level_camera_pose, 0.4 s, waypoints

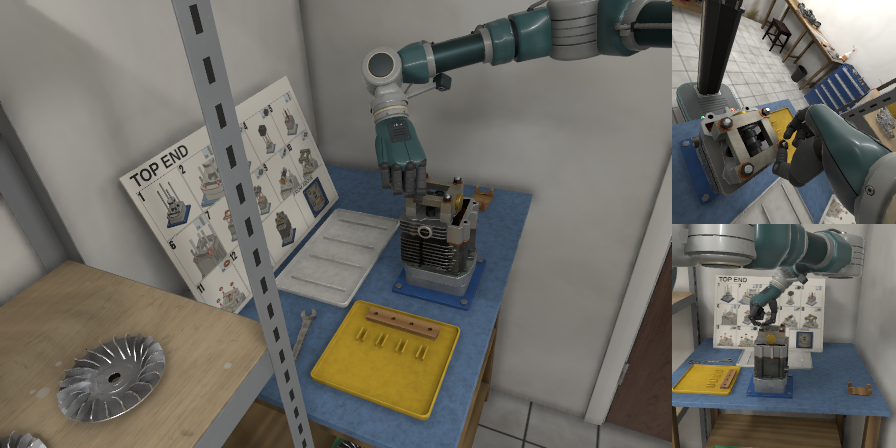R 87 444 707, 2 100 -6, 15 -6 -99, 7, tips 17 31 106, 18 63 108, 7 43 74, -10 40 66, -21 39 60. Base. Camera 1443, -6 57 82, 99 10 0
R522611427502600494515494401007t500500500i500500500m500500500r500500500l500500500 B500500500

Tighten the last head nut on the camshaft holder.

R522611427502600495522495403007l500501499
